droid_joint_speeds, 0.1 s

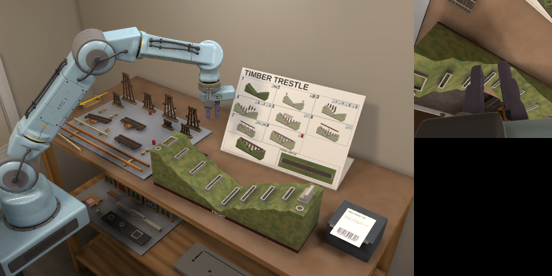R joints 34 36 5 73 -29 85 -103, 557 -309 193, -2 -2 -100, 76 -65 0, 17. Torso joints 512. Base. Camera -320 -1016 851, 64 53 -55, 63 -78 -2

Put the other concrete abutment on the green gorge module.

[-0.37, 0.07, 0.15, -0.06, -0.25, 0.17, -0.26, 0.77, 0.000, 0.000, 0.000, 0.00]
